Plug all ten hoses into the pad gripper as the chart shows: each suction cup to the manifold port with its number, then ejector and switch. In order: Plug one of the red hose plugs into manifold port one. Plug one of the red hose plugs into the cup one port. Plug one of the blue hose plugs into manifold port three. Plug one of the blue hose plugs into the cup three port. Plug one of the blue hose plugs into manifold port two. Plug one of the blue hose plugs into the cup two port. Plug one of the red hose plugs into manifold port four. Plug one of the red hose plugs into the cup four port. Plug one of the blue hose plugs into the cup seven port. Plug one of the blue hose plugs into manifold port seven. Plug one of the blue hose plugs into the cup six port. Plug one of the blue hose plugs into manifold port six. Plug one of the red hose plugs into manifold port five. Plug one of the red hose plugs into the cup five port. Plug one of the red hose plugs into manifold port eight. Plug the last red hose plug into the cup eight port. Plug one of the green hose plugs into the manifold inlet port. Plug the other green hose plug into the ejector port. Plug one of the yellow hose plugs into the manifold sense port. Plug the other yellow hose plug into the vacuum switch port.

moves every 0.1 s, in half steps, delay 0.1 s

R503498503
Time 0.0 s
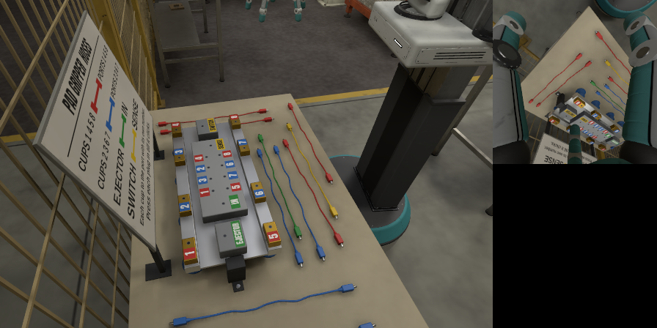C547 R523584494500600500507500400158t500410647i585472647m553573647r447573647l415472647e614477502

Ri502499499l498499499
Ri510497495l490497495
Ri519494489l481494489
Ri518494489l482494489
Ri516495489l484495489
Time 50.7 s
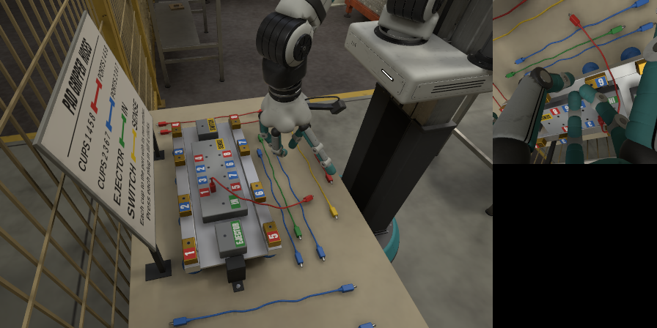C547 R521613370511599509410513459013t500485646i612463630m508511646r491511647l387463629e572490424

R453486454500528526500
R451494450500528526500
R449496448499526527500
R448498450499526527500
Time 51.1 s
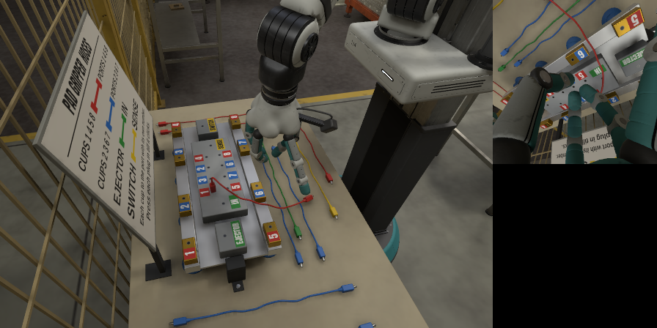C547 R510610360494600508402496479013t500485646i612463630m508511646r491511647l387463629e571493420

R449498448499526527500
R448500447500526526500
R448500447498526524500
R449500448497526526500
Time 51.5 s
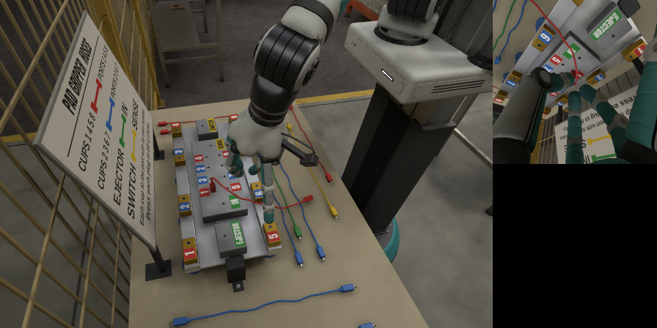C547 R498610349478597511403478498013t500485646i612463630m508511646r491511647l387463629e568500412

R449502448499526527500
R451508450499526527500
R452516451499526527500
R457530458500526526500
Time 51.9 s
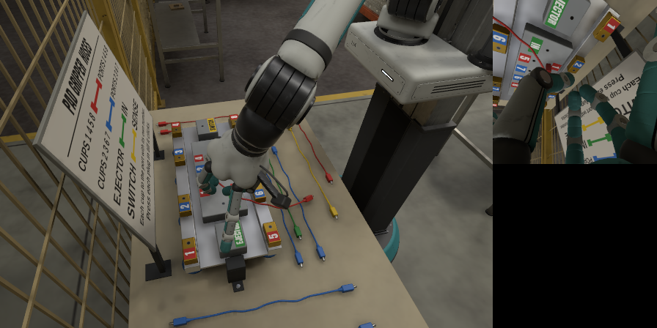C547 R486611337463591517410460517013t500485646i612463630m508511646r491511647l387463629e565512402

R461544463500526526500
R467558468498522522500
R475566474499516517500
R483568483500510510500
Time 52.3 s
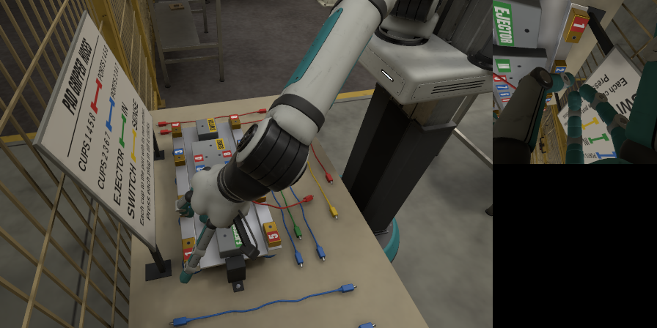C547 R477620328452584525423446533013t500485646i612463630m508511646r491511647l387463629e561531392

R489560491501504506500
R495542496
R500526500
hold
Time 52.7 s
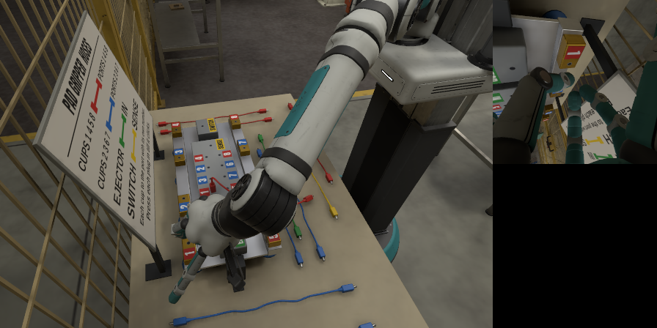C547 R473633325449581528427442536013t500485646i612463630m508511646r491511647l387463629e559547388

R502500504
R502498504
hold
R502496504t500498500m502502500r499502500
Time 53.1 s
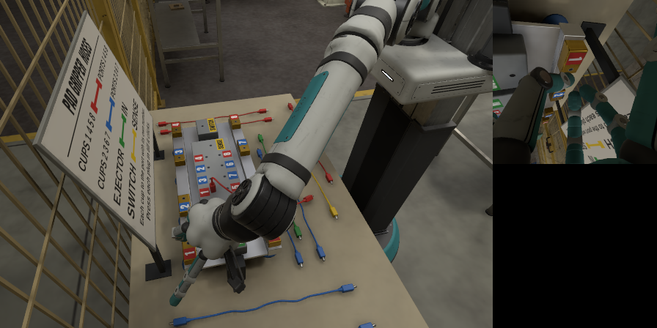C547 R473634325449581528427442536013t500485646i612463630m508511646r491511647l387463629e559548388

R503484503t500495500m504505500r497505500
R503472503t500491500m505507500r495507500
R503464503t500490500m506508500r494508500
R502464504
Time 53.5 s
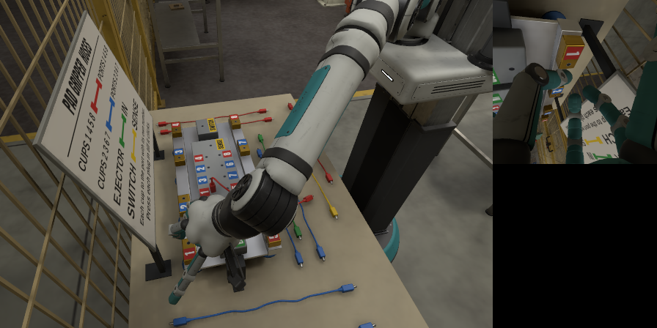C547 R473631325449581527427442536025t500479646i612463630m512516646r488516646l387463629e559546388

R507458501
R513452497
R517450495
R515452497
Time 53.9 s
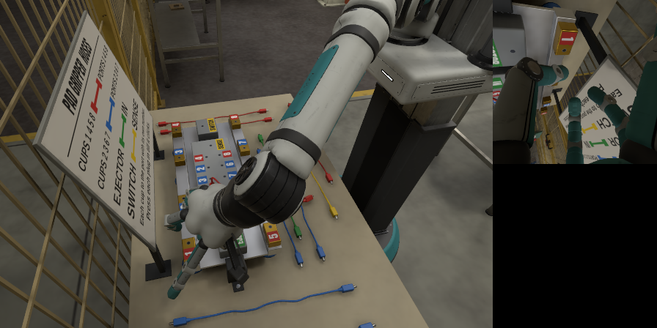C547 R475622324449581527427442536036t500474646i612463630m515521646r485521646l387463629e560541389

R510470500
hold
R502498504
hold
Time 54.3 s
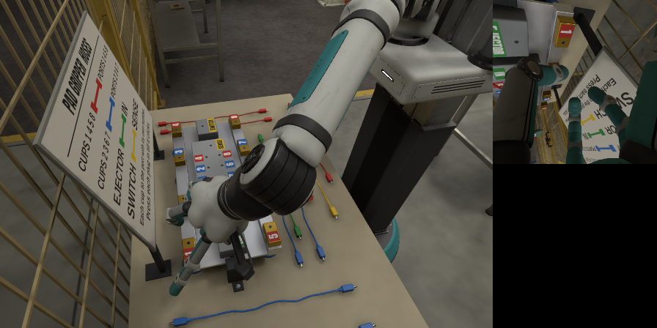C547 R476618324449581527427442536036t500474646i612463630m515521646r485521646l387463629e562537389

hold
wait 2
R503496505
hold
hold
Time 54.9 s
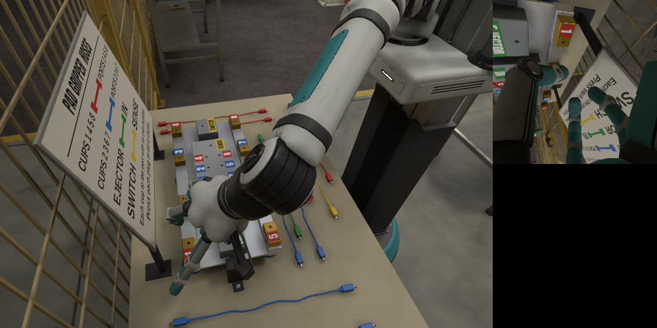C547 R477617324449581528427442536036t500474646i612463630m515521646r485521646l387463629e562537389

hold
R508496506500498497500t500496500m503503500r498504500
R516496515499494492500t500495500m503505500r497505500
R528494526499488486500
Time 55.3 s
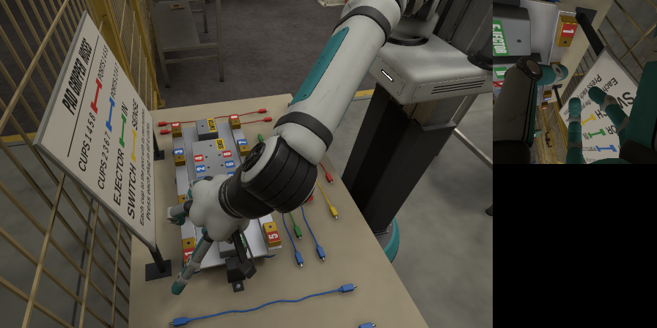C547 R478617324450582527426443535039t500472646i612463630m516522646r484522646l387463629e562536390

R539494537499482479500
R548492542500478474500
R553492546500476472500
R555492547501476470500
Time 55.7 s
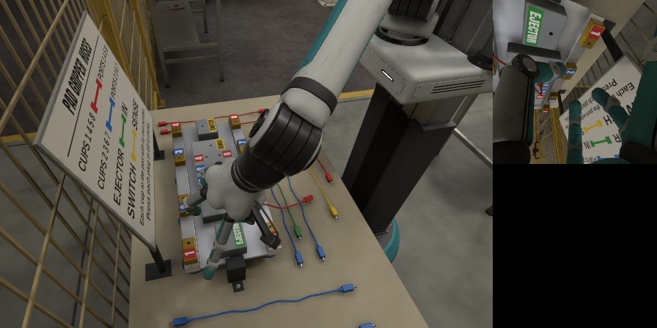C547 R486617331460589520414456524047t500469646i612463630m518526646r482526646l387463629e564521396

R553492548500476469500
R552494547500478469500
R553494546500478469500
R553494546501476470500
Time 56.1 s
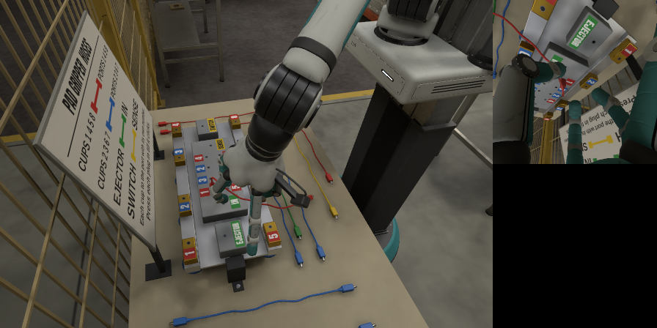C547 R498616341477596514403476508047t500469646i612463630m518526646r482526646l387463629e566509404

R553496546501476470500
R552504544500476469500
R548512542500476469500
R544524541501476470500
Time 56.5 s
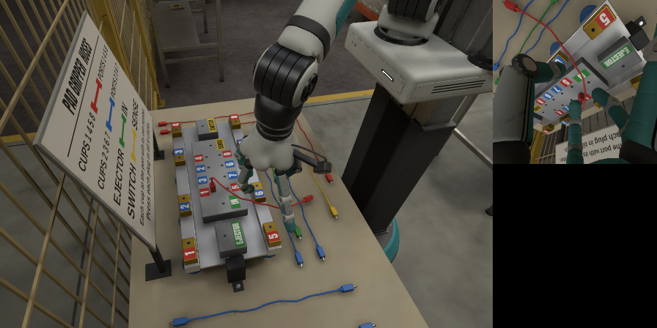C547 R510617350496599511401497490047t500469646i612463630m518526646r482526646l387463629e567502410

R544534538501476470500
R542538537501476470500
R542540537501476470500
R542540537500476469500
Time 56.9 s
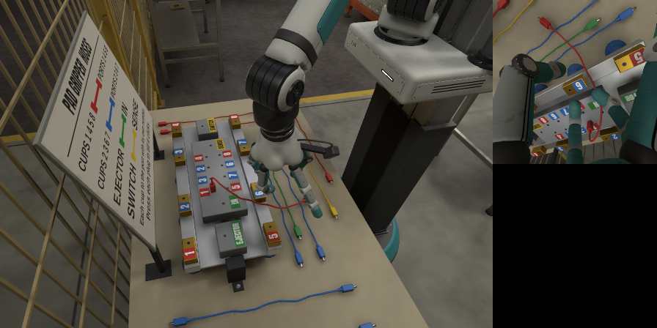C547 R520624357516598513406519472047t500469646i612463630m518526646r482526646l387463629e565502412

R542542537500476469500
R542542537501476470500
R542542537501476470500
R542542537500476472500
